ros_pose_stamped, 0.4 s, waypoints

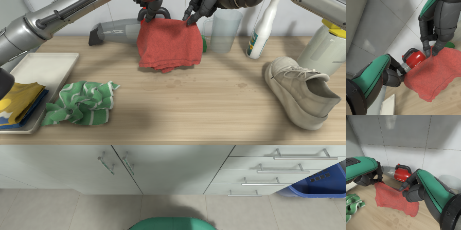R 640 -41 1080, 3 68 -74, 97 15 17, 0, tips 5 45 121, 18 51 125, 7 45 63, -10 43 56, -22 42 51. L 637 62 1082, 33 20 -92, -94 3 -33, 0, tips 5 -45 121, 18 -51 124, 7 -45 63, -10 -43 56, -22 -41 51. Base. Head 0 46. Camera 131 0 1292, 60 0 -80, 0 -100 0
right_pose: {position: {x: 0.6404, y: -0.0411, z: 1.0804}, orientation: {x: -0.582, y: -0.727, z: -0.292, w: 0.216}}
right_gripper: {position: 0.0000}
right_thumb: {thumb_x: 0.0050, thumb_y: 0.0450, thumb_z: 0.1211}
right_index: {index_x: 0.0180, index_y: 0.0512, index_z: 0.1250}
right_middle: {middle_x: 0.0068, middle_y: 0.0448, middle_z: 0.0627}
right_ring: {ring_x: -0.0098, ring_y: 0.0426, ring_z: 0.0556}
right_little: {little_x: -0.0220, little_y: 0.0421, little_z: 0.0506}
left_pose: {position: {x: 0.6372, y: 0.0623, z: 1.0819}, orientation: {x: -0.694, y: 0.692, z: -0.048, w: 0.193}}
left_gripper: {position: 0.0000}
left_thumb: {thumb_x: 0.0054, thumb_y: -0.0453, thumb_z: 0.1212}
left_index: {index_x: 0.0175, index_y: -0.0505, index_z: 0.1244}
left_middle: {middle_x: 0.0068, middle_y: -0.0452, middle_z: 0.0626}
left_ring: {ring_x: -0.0101, ring_y: -0.0431, ring_z: 0.0559}
left_little: {little_x: -0.0218, little_y: -0.0415, little_z: 0.0507}
base: {forward: 0.0000, left: 0.0000, turn_left: 0.000}
head: {pan: 0.001, tilt: 0.801}

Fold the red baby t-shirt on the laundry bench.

right_pose: {position: {x: 0.6956, y: -0.0557, z: 1.0828}, orientation: {x: -0.578, y: -0.730, z: -0.303, w: 0.203}}
right_thumb: {thumb_x: 0.0168, thumb_y: 0.0545, thumb_z: 0.1187}
right_index: {index_x: 0.0193, index_y: 0.0377, index_z: 0.1190}
right_middle: {middle_x: 0.0067, middle_y: 0.0441, middle_z: 0.0632}
right_ring: {ring_x: -0.0100, ring_y: 0.0426, ring_z: 0.0556}
right_little: {little_x: -0.0214, little_y: 0.0413, little_z: 0.0513}
left_pose: {position: {x: 0.6925, y: 0.0488, z: 1.0850}, orientation: {x: -0.691, y: 0.690, z: -0.065, w: 0.205}}
left_thumb: {thumb_x: 0.0160, thumb_y: -0.0549, thumb_z: 0.1186}
left_index: {index_x: 0.0190, index_y: -0.0388, index_z: 0.1193}
left_middle: {middle_x: 0.0068, middle_y: -0.0445, middle_z: 0.0632}
left_ring: {ring_x: -0.0103, ring_y: -0.0434, ring_z: 0.0557}
left_little: {little_x: -0.0213, little_y: -0.0413, little_z: 0.0510}
